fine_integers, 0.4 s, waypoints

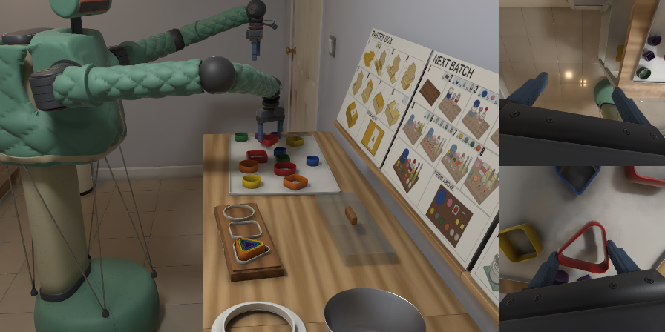R 740 229 45, 0 0 -100, -79 -62 0, 79. L 631 609 314, 0 0 -100, 0 -100 0, 110. Base. Camera 930 -1704 704, -13 92 -38, 99 14 0
74036,22947,4515,28208,-13739,41,7919,63052,60883,31409,-31411,-19,35,11000,0,0,0

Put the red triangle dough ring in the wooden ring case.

74370,16228,10038,28075,-14124,-14,7074,62961,60888,31458,-31414,-19,32,11000,3,4,0
